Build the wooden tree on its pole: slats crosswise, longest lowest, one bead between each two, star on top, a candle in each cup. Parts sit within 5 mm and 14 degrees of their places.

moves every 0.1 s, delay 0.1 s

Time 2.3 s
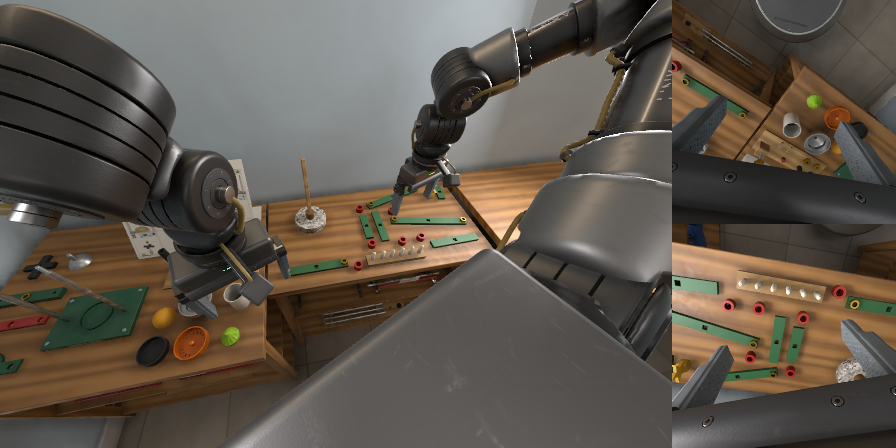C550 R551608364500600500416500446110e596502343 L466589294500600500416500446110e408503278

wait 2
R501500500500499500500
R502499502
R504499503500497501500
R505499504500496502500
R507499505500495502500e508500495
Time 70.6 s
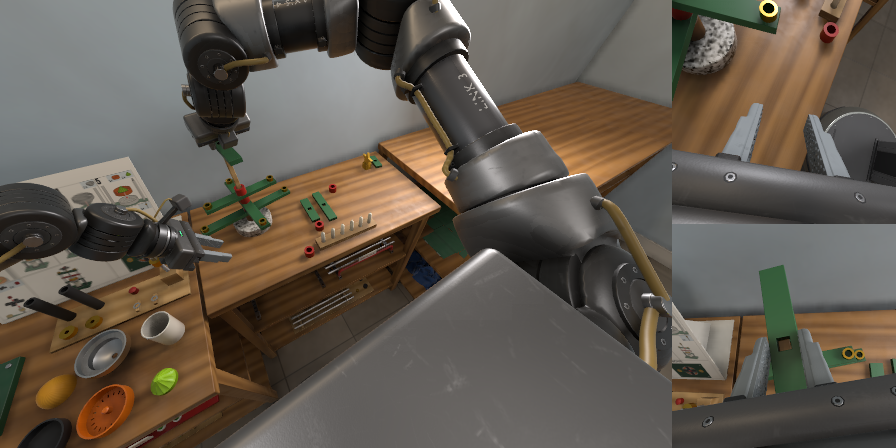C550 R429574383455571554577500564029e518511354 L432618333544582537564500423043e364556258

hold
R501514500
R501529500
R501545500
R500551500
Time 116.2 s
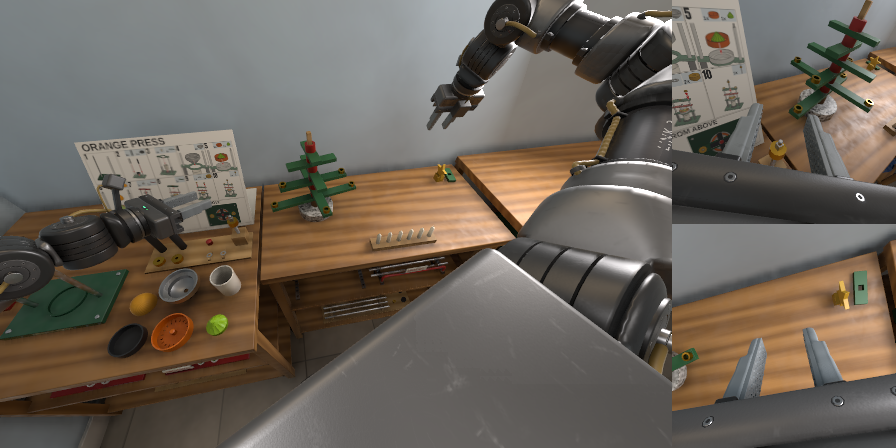C550 R582584425493591540599501515039e613527344 L418597357549531581586500448043e359577243

R561504528501502499500e496507507
R560508529e490507511
R555519528501502499500e485509516
R549532525500503499500e480517520
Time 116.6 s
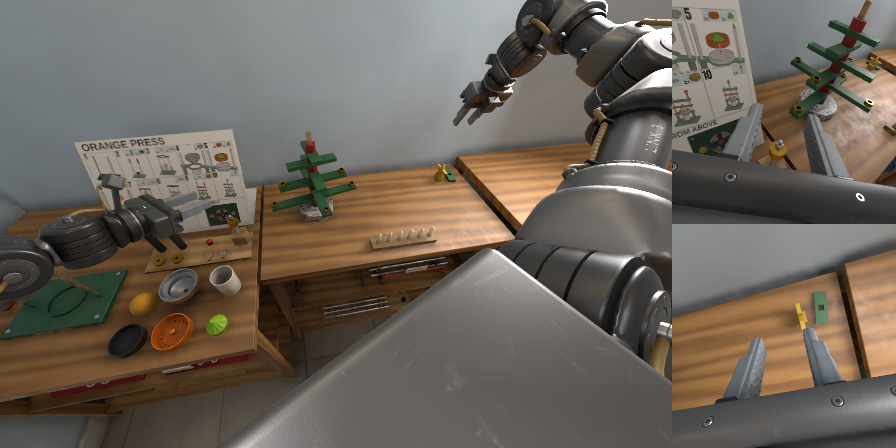C550 R606588435494591540599501513039e610531348 L418597357549531581586500448043e359577243

R538547521500504499500e482526520
R526556516501504500500e488534516
R516563512501505500500
R509566508501505500500
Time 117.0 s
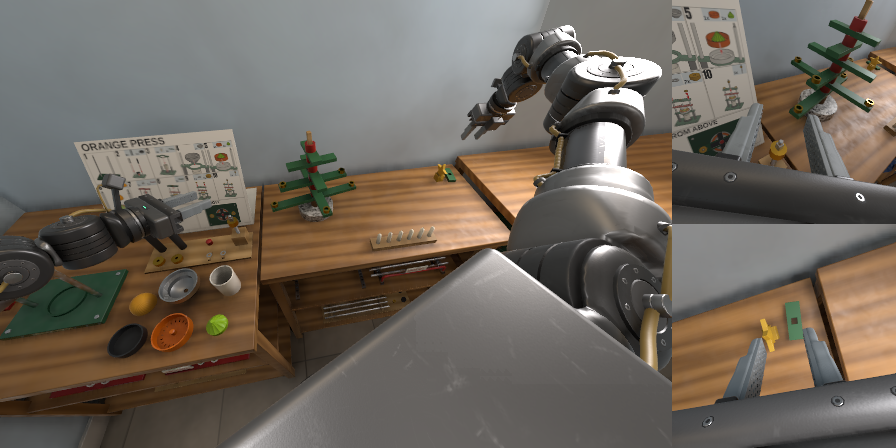C550 R619609441497592540600500508039e605542354 L418597357549531581586500448043e359577243

R504565507501505500500
R502562506501504500500
R500550505500503500500
R499536503500502500500
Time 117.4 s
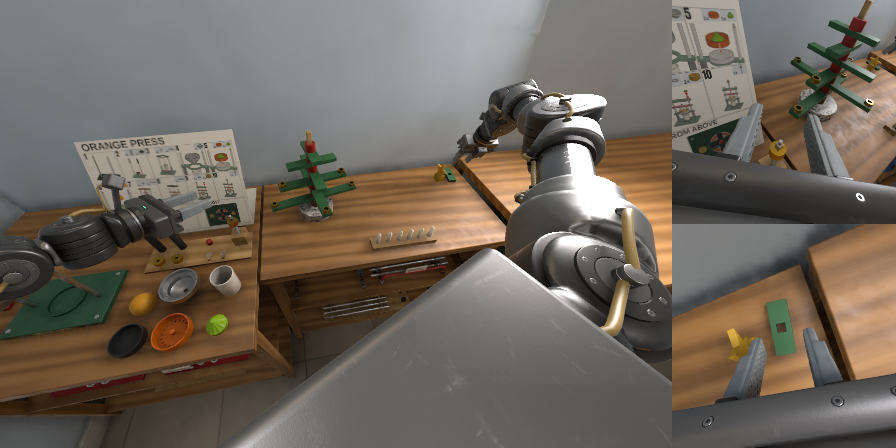C550 R621633443499592540600500502039e602555357 L418597357549531581586500448043e359577243

R498519502
hold
hold
hold
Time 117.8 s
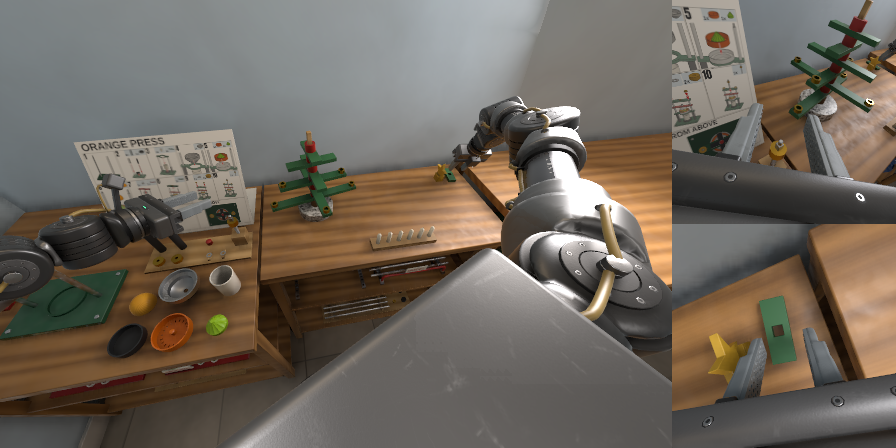C550 R621637444500591541600500501039e600559358 L418597357549531581586500448043e359577243

hold
hold
R496506502
R493512504
R493519504
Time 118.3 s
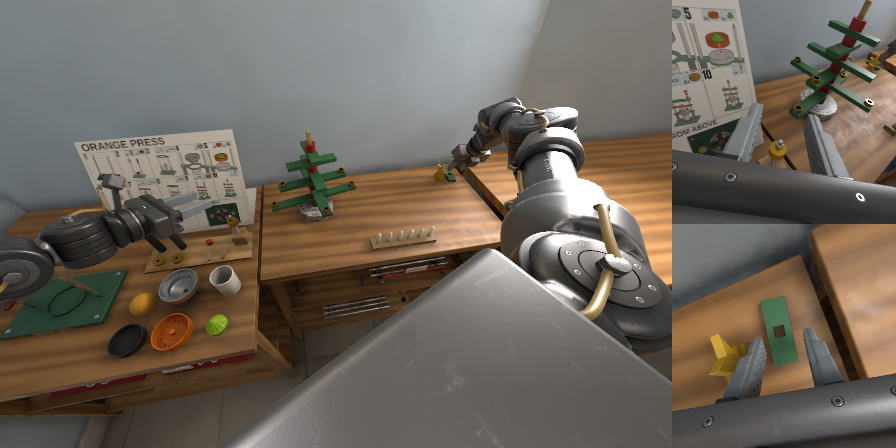C550 R620640445500591541600500501039e598560359 L418597357549531581586500448043e359577243

R496522502
R500519500
R500513500500500500479
hold
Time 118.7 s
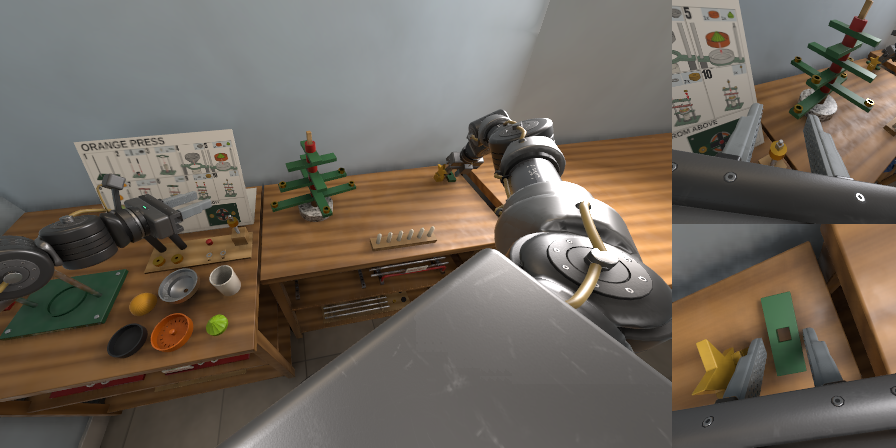C550 R619647445500591541600500501039e595566360 L418597357549531581586500448043e358577243

hold
R500500500
hold
hold
R500497500
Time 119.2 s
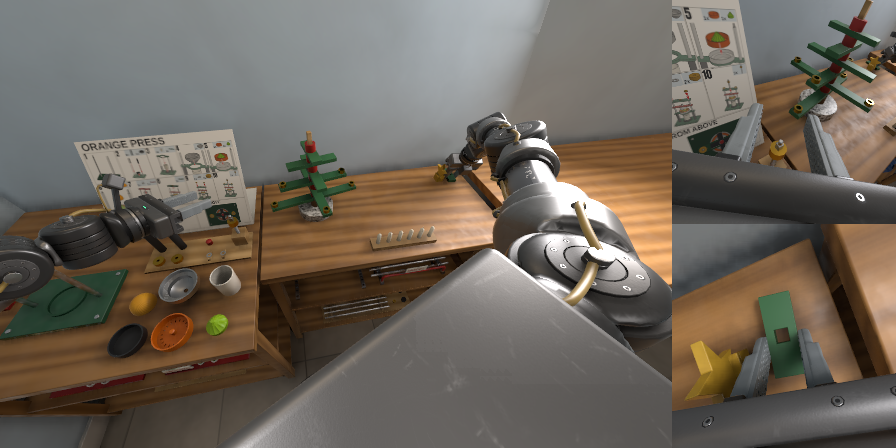C550 R619648445500591540600500501029e594567360 L418597357549531581586500448043e359577243

R500486499
R499470499500499500500
R497452497500496500500
R494440495500492500500
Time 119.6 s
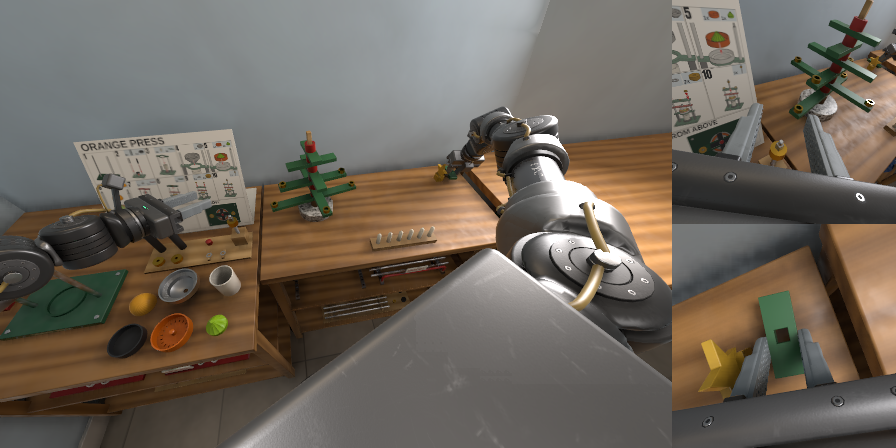C550 R619640445500591541600500502029e599559358 L418597357549531581586500448043e359577243

R492433493500490500500
R489432492500489500500
R481434491500487500500
R472439488499483500500
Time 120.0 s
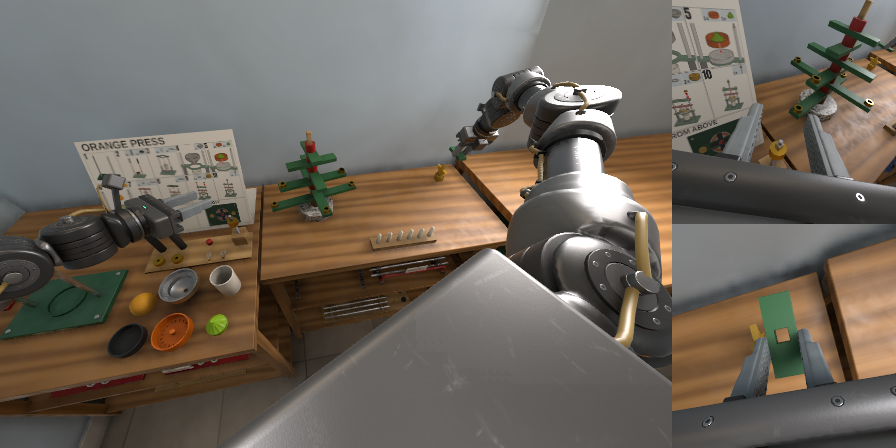C550 R615614443494591541599500516029e606544354 L418597357549531581586500448043e359577243

R459448484499480500500
R449457480499477500500
R440469477500475500500e510486490
R436479476500474501500e505490495
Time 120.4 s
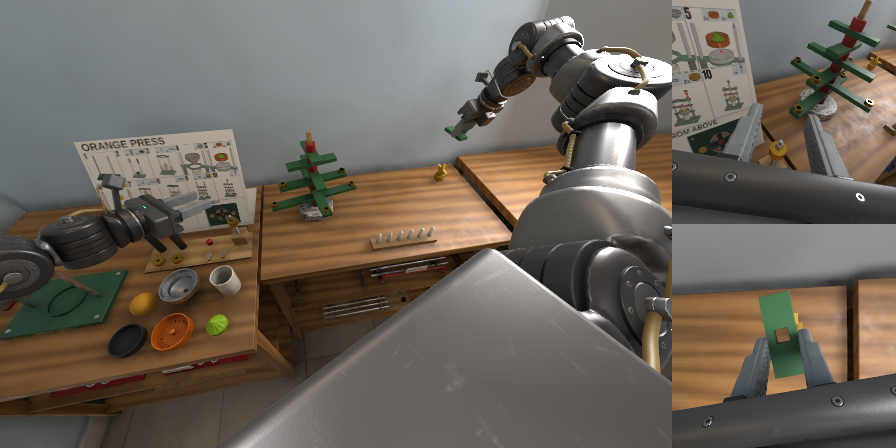C550 R595593435482591537589499546029e609536350 L418597357549531581586500448043e359577243

R432485476499473501500e499492499
R432487475499473501500e495492502
R431487475499473500500
R431487474499474500500
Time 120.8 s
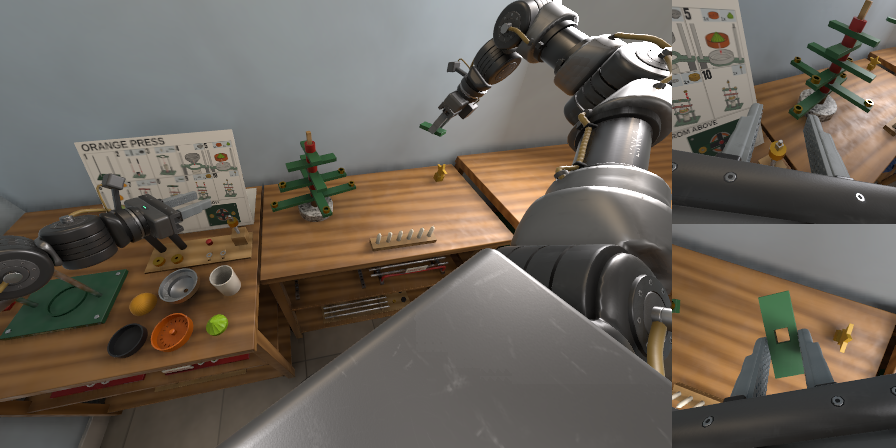C550 R572588427471591529570499572029e608533349 L418597357549531581586500448043e359577243

R432487475499474501500e482483508
R433487475499474501500e478481509
R433487474500473501500e475481510
R433487474500473500500
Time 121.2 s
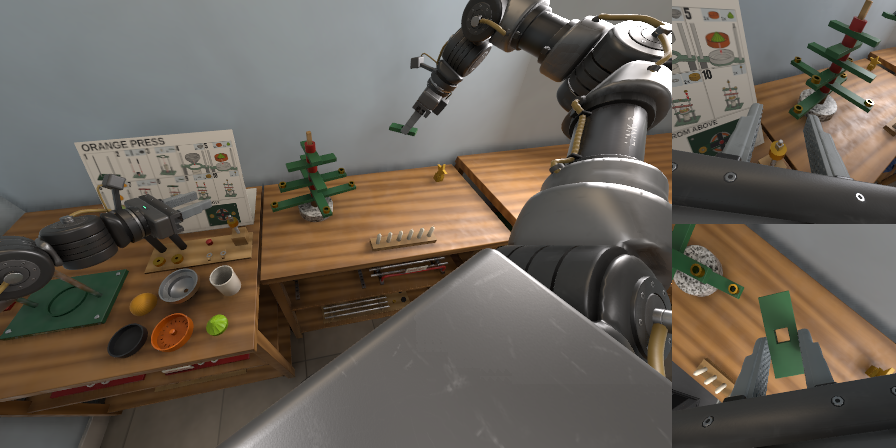C550 R543582416462591515536499593029e600526353 L418597357549531581586500448043e359577243

R433487474499474500500
R434487474499474500500
R434487474499474501500
R436487475500474501500
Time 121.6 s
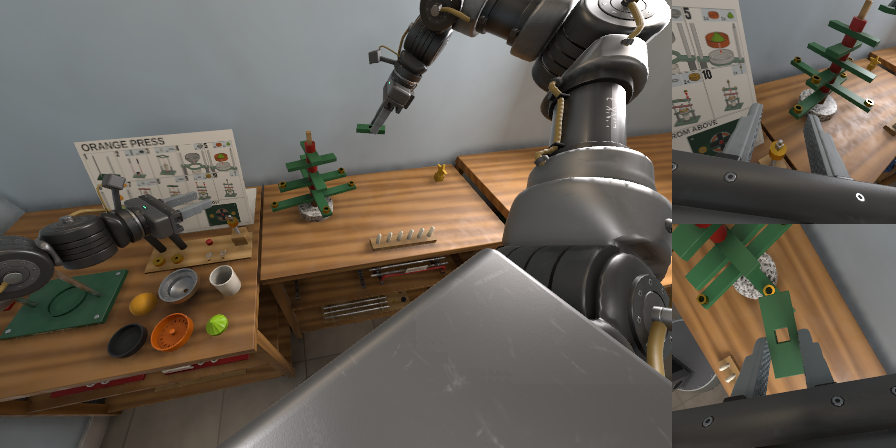C550 R517577406460592501501500600029e585519358 L418597357549531581586500448043e359577243

R437487475500475501500
R440488476500476500500
R452490481500481500500
R466493487500486500500
